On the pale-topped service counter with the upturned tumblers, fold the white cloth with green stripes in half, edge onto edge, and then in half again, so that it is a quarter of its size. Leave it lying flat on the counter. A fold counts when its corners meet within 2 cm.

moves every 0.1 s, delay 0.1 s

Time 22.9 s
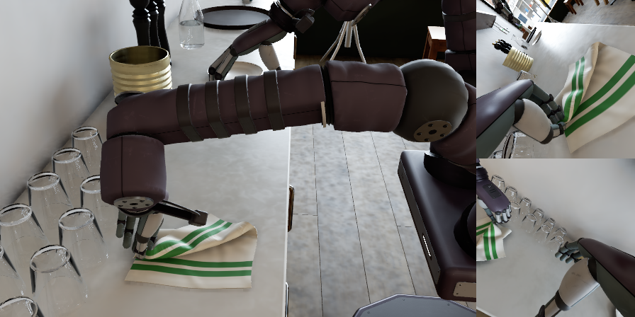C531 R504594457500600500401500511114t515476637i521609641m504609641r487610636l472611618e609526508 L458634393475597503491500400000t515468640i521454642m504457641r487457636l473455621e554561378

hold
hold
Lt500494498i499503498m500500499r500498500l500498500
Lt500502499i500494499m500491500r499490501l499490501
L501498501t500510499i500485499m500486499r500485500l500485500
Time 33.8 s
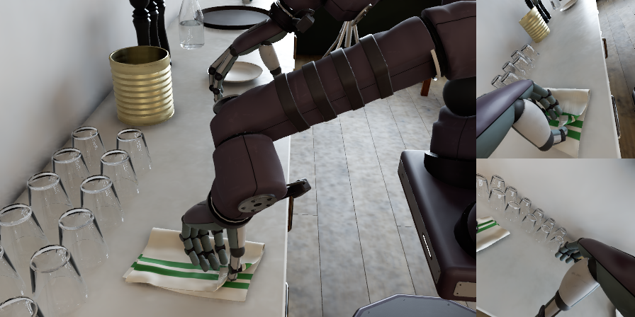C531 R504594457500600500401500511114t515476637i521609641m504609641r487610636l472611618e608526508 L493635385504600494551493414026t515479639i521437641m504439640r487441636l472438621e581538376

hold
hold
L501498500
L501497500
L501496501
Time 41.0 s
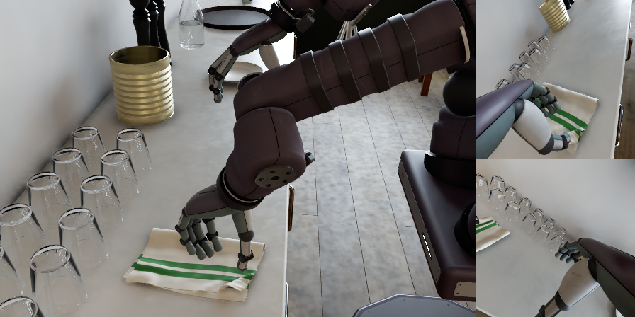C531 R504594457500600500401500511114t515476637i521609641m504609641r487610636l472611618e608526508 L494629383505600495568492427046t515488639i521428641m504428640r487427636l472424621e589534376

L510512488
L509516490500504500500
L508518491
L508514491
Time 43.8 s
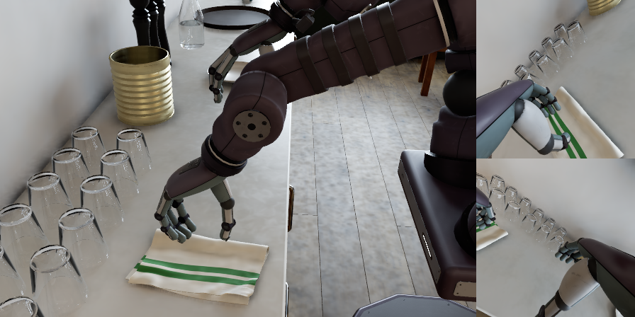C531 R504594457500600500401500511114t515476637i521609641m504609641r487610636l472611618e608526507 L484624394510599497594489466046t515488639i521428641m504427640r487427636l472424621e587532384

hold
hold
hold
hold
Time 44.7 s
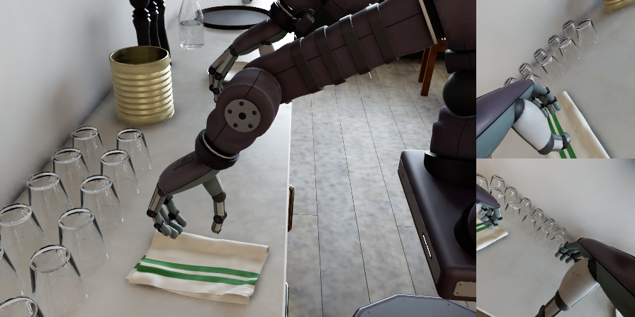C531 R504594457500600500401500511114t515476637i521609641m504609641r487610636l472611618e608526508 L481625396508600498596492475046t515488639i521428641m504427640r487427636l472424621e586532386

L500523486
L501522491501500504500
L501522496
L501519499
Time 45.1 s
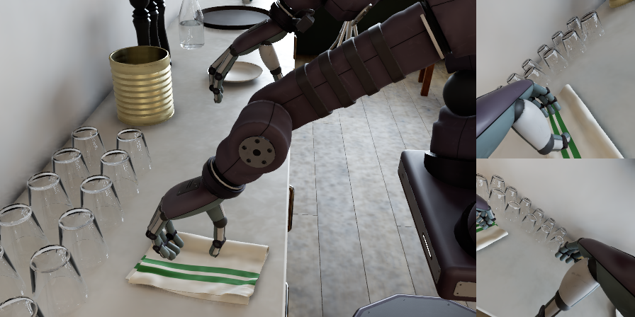C531 R504594457500600500401500511114t515476637i521609641m504609641r487610636l472611618e608526508 L480632391501600500597499476046t515488639i521428641m504427640r487427636l472424621e585533384

L501514501
hold
hold
hold
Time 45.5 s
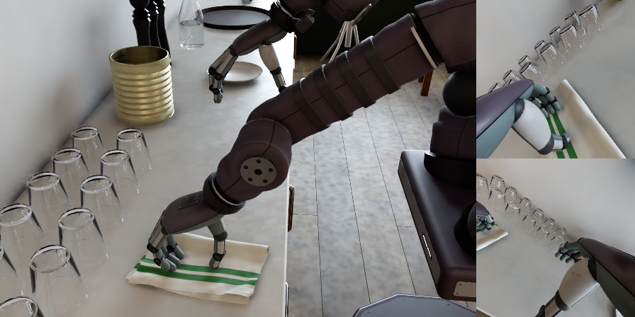C531 R504594457500600500401500511114t515476637i521609641m504609641r487610636l472611618e608526508 L480637391500600500597500475046t515489639i521428641m504428640r487427636l472424621e583534384

hold
Lt500494500i500505500m500505500r500506499l500505500
hold
Li500505500m500505500r500505500l500505500
Lt500496500i500505500m500505500r500505500l500505500
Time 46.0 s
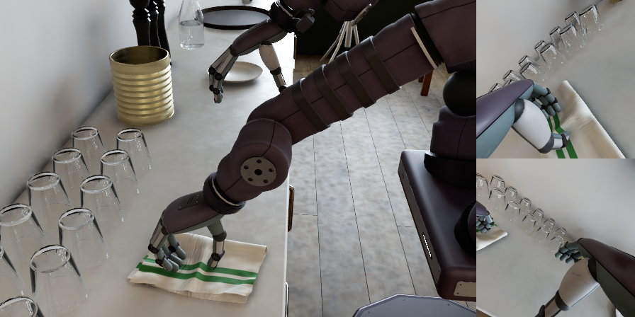C531 R504594457500600500401500511114t515476637i521609641m504609641r487610636l472611618e608526507 L480637391500600500597500475038t515485639i521432640m504432640r487432636l472429621e583534384

Lt500496500i500505500r500505500l500505500
Lt500496500i500505500m500505500r500505500l500505500
Lt500496500i500505500m500505500r500505500l500505500
Lt500496500i500505500m500505500r500505500l500505500
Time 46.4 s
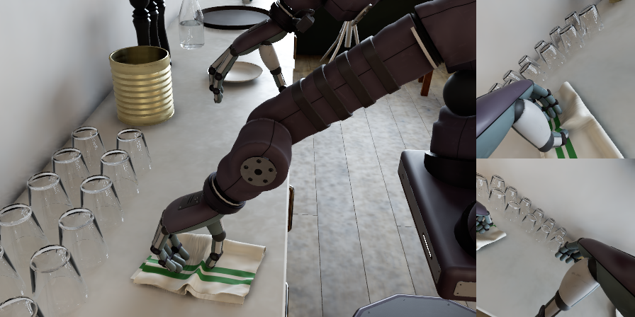C531 R504594457500600500401500511114t515476637i521609641m504609641r487610636l472611618e608526507 L480637391500600500597500475029t515482640i521438640m504438640r487438636l472435621e583534384

Lt500495500i500505500m500505500r500505500l500505500
Lt500495500i500505500m500505500r500505500l500505500
Lt500495500i500505500m500505500r500505500l500505500
Lt500495500i500505500m500505500r500505500l500505500
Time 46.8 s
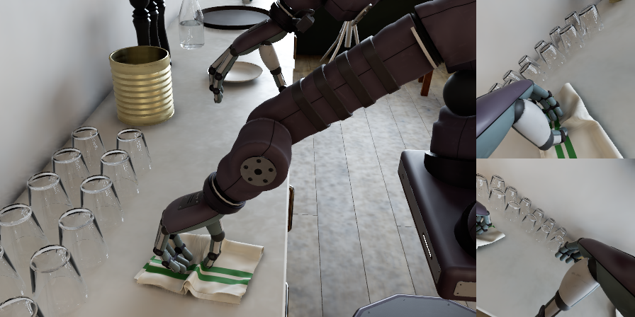C531 R504594457500600500401500511114t515476637i521609641m504609641r487610636l472611618e608526507 L480637391500600500597500475018t515478640i521444641m504444640r487445636l472442621e583534384

Lt500495500i500505500m500505500r500505500l500505500
Lt500494500i500505500m500505500r500505500l500505500
Lt500494500i500505500m500505500r500505500l500505500
Lt500494500i500505500m500505500r500505500l500505500
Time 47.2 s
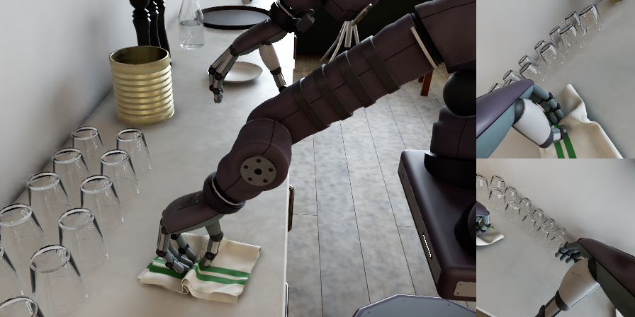C531 R504594457500600500401500511114t515476637i521609641m504609641r487610636l472611618e608526507 L480637391500600500597500475008t515473640i521450641m504450640r487452636l472448621e583534384

L501502500t500494500i500505500m500505500r500505500l500506500
Lt501498500i500506500m500505500r500504500
Lt501494499i499502499m500502499
Lt501489497i499504498m500503498
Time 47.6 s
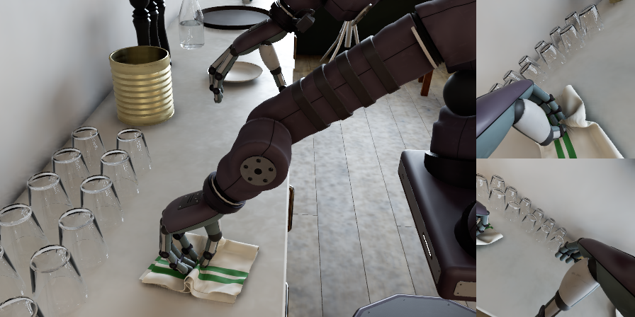C531 R505594457500600500401500511114t515476637i521609641m504609641r487610636l472611618e608526507 L480637391500600500597500475001t515472641i522456641m504455641r487457636l472455621e583534384

Lt501487497i499505497
L502502501
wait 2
L502496501
L501486501500500498500
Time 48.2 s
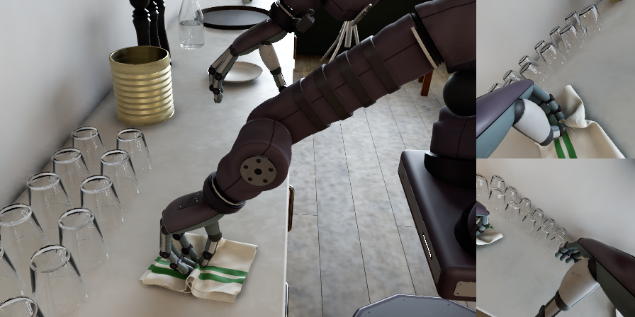C531 R504594457500600500401500511114t515476637i521609641m504609641r487610636l472611618e608526507 L480637391500600500597500475000t514470640i521455641m504455641r487458636l472455621e583534384

L501476501499500498500
L500468501499500497500
L501471501t501489497
L501481500
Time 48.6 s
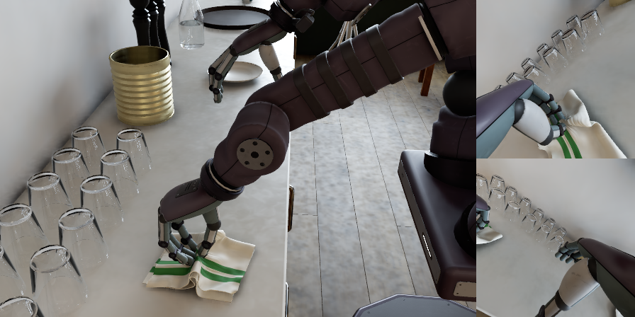C531 R504594457500600500401500511114t515476637i521609641m504609641r487610636l472611618e608526508 L480631391502600499597498476000t514470640i522455641m504455641r487458636l472455621e585533384

hold
hold
hold
hold
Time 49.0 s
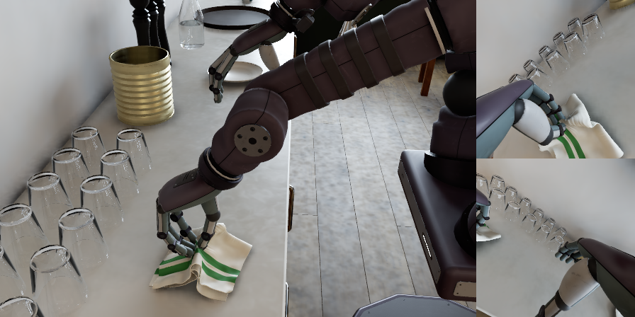C531 R504594457500600500401500511114t515476637i521609641m504609641r487610636l472611618e608526508 L480628391503600499597497475000t514470640i522455641m504455641r487458636l472455621e586532384

L505487500500500499500
L510475500
L518461499499500498500
L528455498499500497500
L542460496499498497500
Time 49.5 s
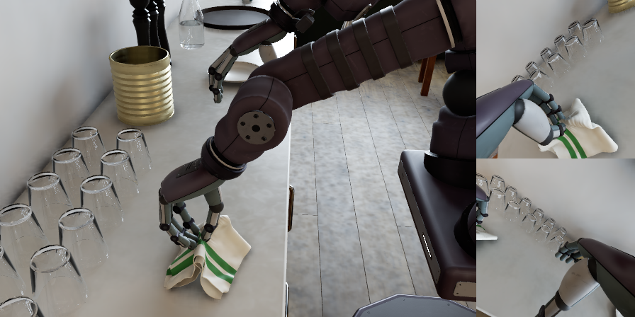C531 R504594457500600500401500511114t515476637i521609641m504609641r487610636l472611618e608526508 L482622391504600499597496475000t514470640i522455641m504455641r487458636l472455621e590531383

L554469495499496497500
L565481493500494497500
L571490492500493498500
L574496492500493498500
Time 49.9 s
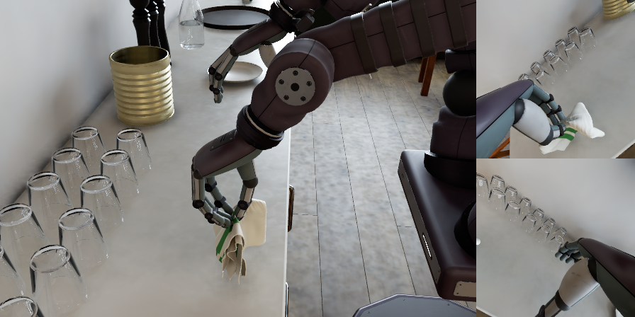C531 R505594457500600500401500511114t515476637i521609641m504609641r487610636l472611618e608526507 L497611389507600498597493479000t514470640i522455641m504455641r487458636l472455621e607528377

L574500493499493498500
L569509494499494497500
L561520494499495497500
L542535496499497496500
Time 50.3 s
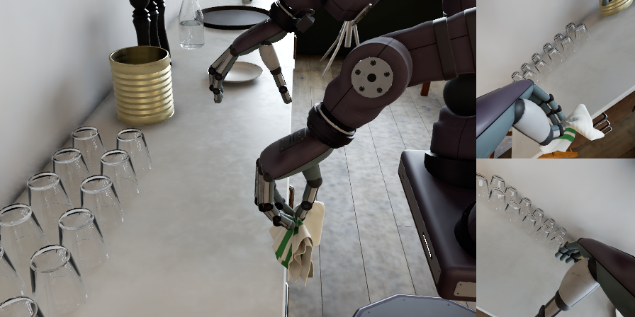C531 R505594457500600500401500511114t515476637i521609641m504609641r487610636l472611618e608526507 L520611387509600499599491486000t514469640i522455641m504455641r487458636l472455621e629530369

L520545499499498495500
L492542502499499493500
L470532504499500492500
L454519506499500491500
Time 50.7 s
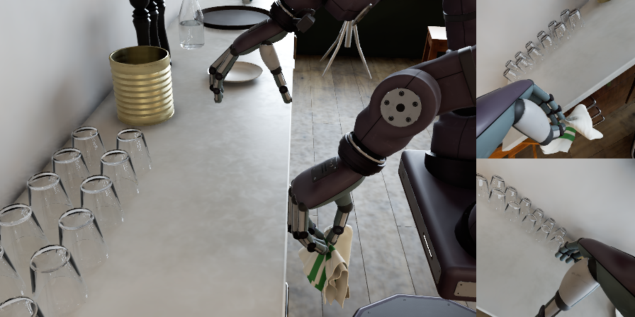C531 R505594457500600500401500511114t515476637i521609641m504609641r487610636l472611618e608526507 L530623386514599498598486489000t514469640i522455641m504455641r487458636l472455621e632530369

L447512507499500491500
L445508507499500491500
L445506508499500492500
L447506507499500492500
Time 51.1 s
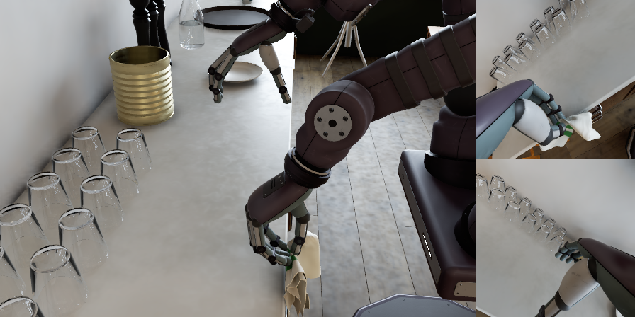C531 R504594457500600500401500511114t515476637i521609641m504609641r487610636l472611618e608526507 L514628387524597497596476490000t514469640i522455641m504455641r487458636l472455621e609528375

L448507507499500492500
L449508507499500492500
L451508507499500492500
L455507506499500493500
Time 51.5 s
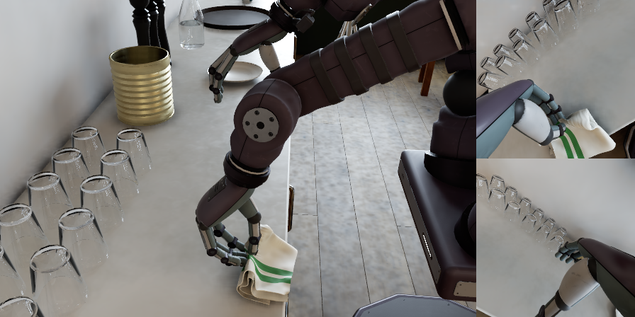C531 R504594457500600500401500511114t515476637i521609641m504609641r487610636l472611618e608526508 L498630389533594496594466490000t514469640i522455641m504455641r487458636l472455621e588532383

L462506505499500495500
L475504504500500497500e470517513
L487502502e484510508
hold
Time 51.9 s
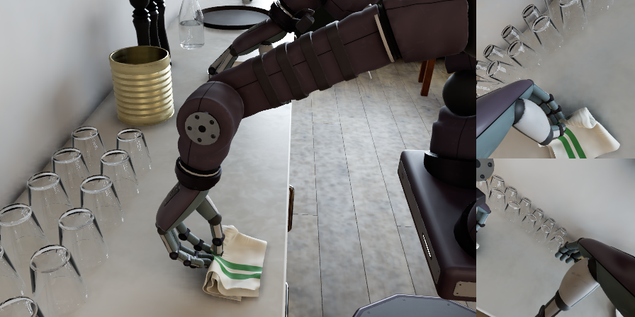C531 R504594457500600500401500511114t515476637i521609641m504609641r487610636l472611618e609526508 L485633390540592496591460490000t514469640i522455641m504455641r487458636l472455621e573539388

hold
hold
hold
L500499501500500503500t501492498i499503499m500501499r500497500l500498500
L499499501500500505500t501502499i500491500m500490500r499486501l500489501
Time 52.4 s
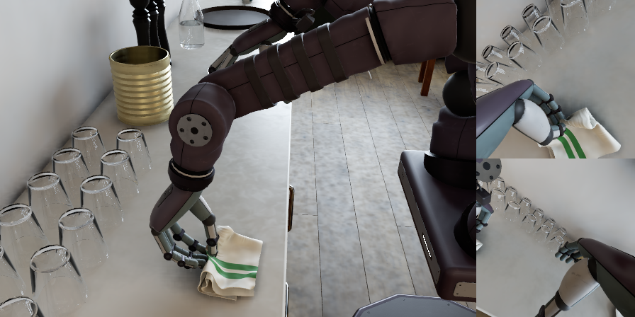C531 R504594457500600500401500511114t515476637i521609641m504609641r487610636l472611618e609526508 L484633390540591496591460490000t514469640i522455641m504455641r487458636l472455621e572540389

L497499501501500507500t501514500i500478500m500483500r499474502l499478501
L497499501501500508500t500519500i499481499m501480500r499475500l500475500
L496500501501500509500i500483500m501484500r501486499
L496500501501500509500i500492500m500490500r501494499l501491499
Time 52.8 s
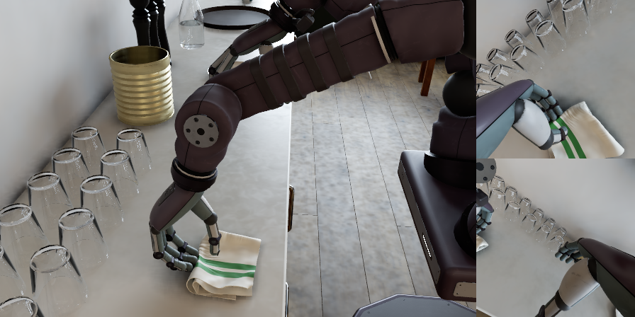C531 R504594457500600500401500511114t515476637i521609641m504609641r487610636l472611618e609526508 L483633391535594497593465490028t515481640i521436641m504438641r486434637l472434622e574539388

L495499501501500509500m500495500
L496499501501500509500
L496499502501500509500
L496499502501500509500
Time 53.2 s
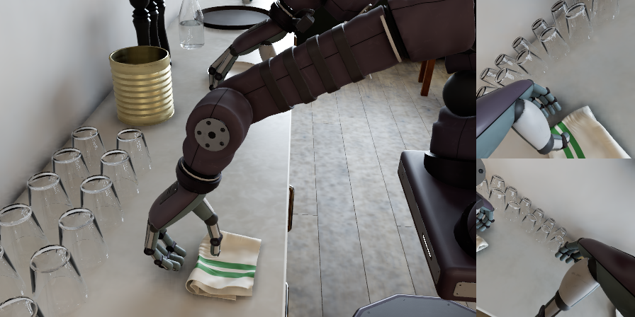C531 R504594457500600500401500511114t515476637i521609641m504609641r487610636l472611618e609526508 L480633391525597498596474490044t514488640i521428641m504428641r487428636l473425621e576537388

L495498501501500509500
L495499501501500509500
L496499501501500509500
L496498501501500509500
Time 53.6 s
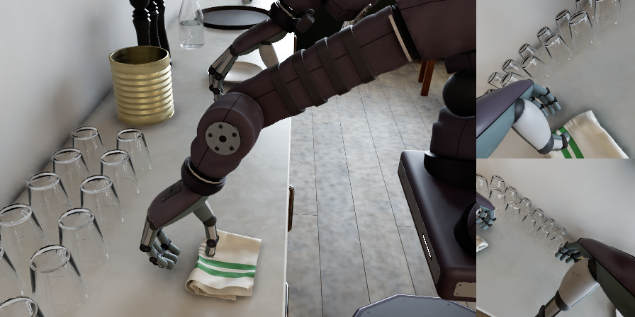C531 R504594457500600500401500511114t515476637i521609641m504609641r487610636l472611618e609526508 L478633391516599499598484489044t514488640i521428641m504428641r487428636l473425621e579536387

L496498501501500509500
L496498501501500508500
L497499501500500506500
hold
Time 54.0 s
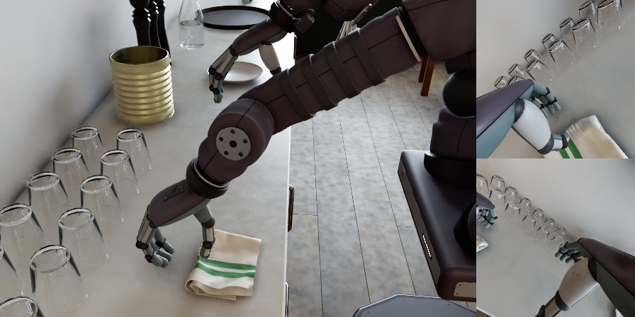C531 R504594457500600500401500511114t515476637i521609641m504609641r487610636l472611618e608526508 L476633391507600500599493489044t514488640i521428641m504428641r487428636l473425621e581535387

hold
L501499501
hold
hold
L505490498499496500500t501488500i500512500m500512500r500511500l500512500
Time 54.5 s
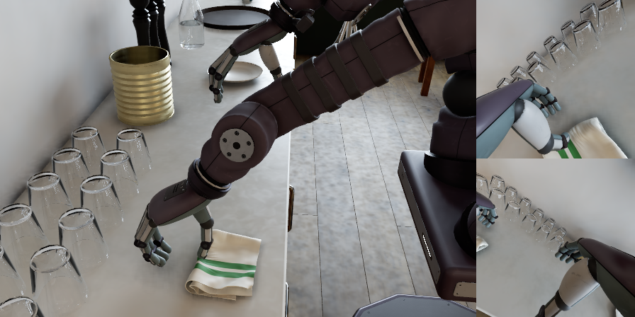C531 R504594457500600500401500511114t515476637i521609641m504609641r487610636l472611618e608526508 L475633391504600500599496489044t514488640i521428641m504428641r487428636l473425621e581534388

L508482494499492501500t501495500i500502500m500501500r500506500l500507500
L512480492498488501500t500496500i500504500m500503500r500504499l500503500
L514485491497485501500t500496500i500505500m500505500r500504499l500504500
L516493490496482500500t500496500i500506500m500505500
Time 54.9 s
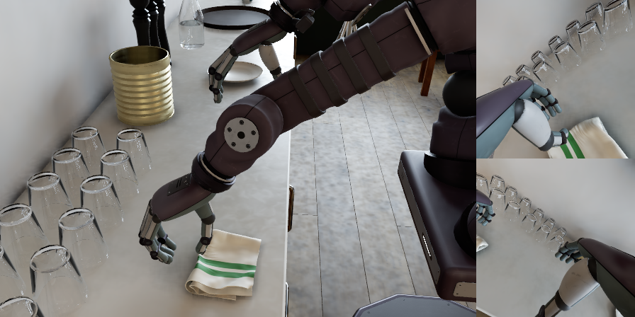C531 R504594457500600500401500511114t515476637i521609641m504609641r487610636l472611618e609526508 L477629390503600499600497496033t515481640i521433641m504432641r487435636l473432621e584532389

L517498489496480500500t500496500i500504500m500505500
L519500488496480501500t500496499i500503499m500501499
L521501487496479501500t499500500i500501500m500501500
L522501486496479501500t499500500m500501500
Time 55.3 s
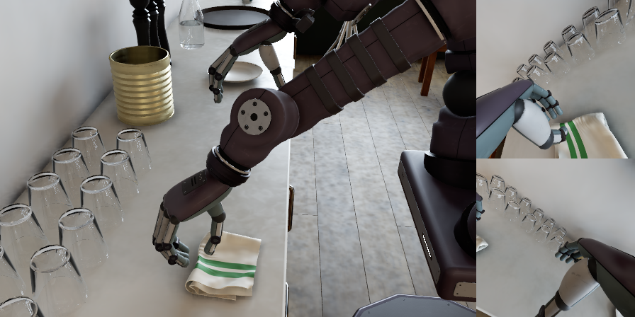C531 R504594457500600500401500511114t515476637i521609641m504609641r487610636l472611618e608526507 L482628386504600496599497516022t515476640i521440641m504439641r487439635l473437621e588529397

L522501486495479501500t500501500
L521501485495479501500
L521501486495480501500
L522501485496479501500
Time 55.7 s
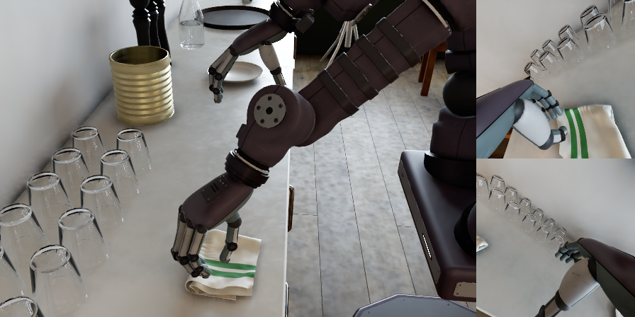C531 R504594457500600500401500511114t515476637i521609641m504609641r487610636l472611618e608526507 L488629382504600492592499538021t515476639i521440641m504440641r487439635l473437621e591528409

L521501486496480501500
L519502488496480501500
L515502491496483501500e497507528
L512505493497487500500
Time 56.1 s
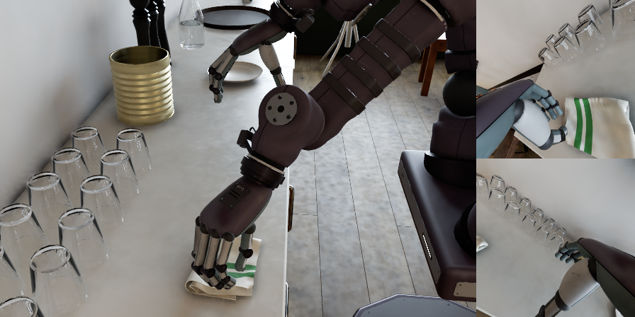C531 R504594457500600500401500511114t515476637i521609641m504609641r487610636l472611618e608526507 L495630377505599489582502558021t515476639i521440641m504440641r487439635l473437621e592529421

L509507494498492500500
L507511495
L505514497
L503516499
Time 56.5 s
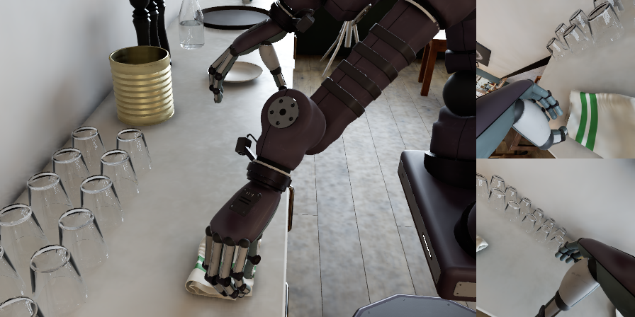C531 R504594457500600500401500511114t515476637i521609641m504609641r487610636l472611618e608526507 L498632375506599487574504567021t515476639i521440641m504440641r487439635l473437621e591531427

L502516500
L502512500
hold
hold
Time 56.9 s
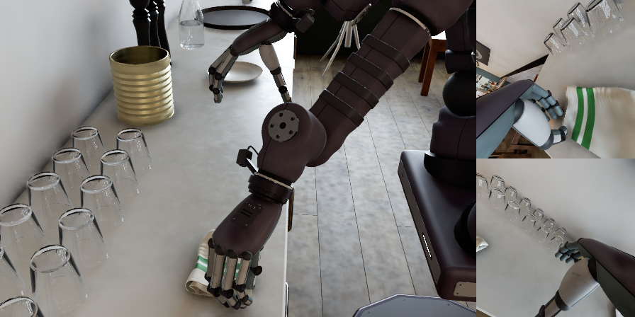C531 R504594457500600500401500511114t515476637i521609641m504609641r487610636l472611618e608526508 L498637374506599487574504567021t515476639i521440641m504440641r487439635l473437621e588533431

hold
Lt501501501
hold
Lt501497501i500506500m500505500r500504500l500506500
L502502500500496500500
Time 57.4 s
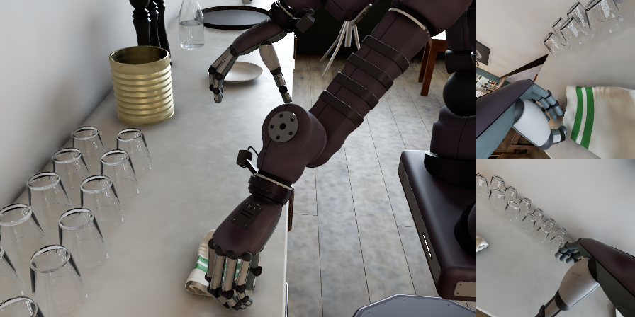C531 R505594457500600500401500511114t515476637i521609641m504609641r487610636l472611618e608526507 L498637375506599487574504567020t514476639i521440641m504440641r487439635l473437621e588533430

L502502500501493499500t501496501i500506500m500505500r500504500l500506500
L503502500501489499500t501495500m500503500r500504500
L504502500500486499500t501499500m500501500r500506500l500503500
L504502500499484500500t502495498i499504498m500502499r500508500l500506500
